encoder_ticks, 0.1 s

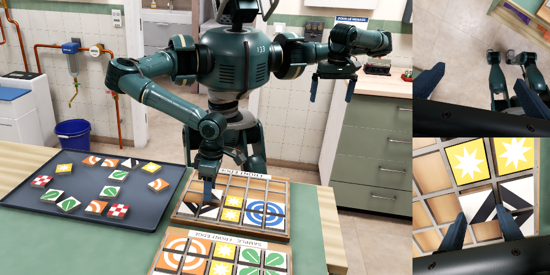R joints 98 44 -112 97 -86 73 -10, 478 -218 50, 0 -1 -100, 89 -46 1, 47. L joints 117 65 -91 128 -66 101 -126, 320 241 244, 0 1 -100, -22 -98 0, 110. Torso joints 404. Base. Camera 1247 -456 640, -85 25 -46, 26 96 3
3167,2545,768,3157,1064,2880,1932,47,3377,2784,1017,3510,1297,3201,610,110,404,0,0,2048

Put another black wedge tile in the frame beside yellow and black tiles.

3153,2542,764,3152,1054,2867,1934,38,3377,2784,1017,3510,1297,3201,610,110,404,0,0,2048
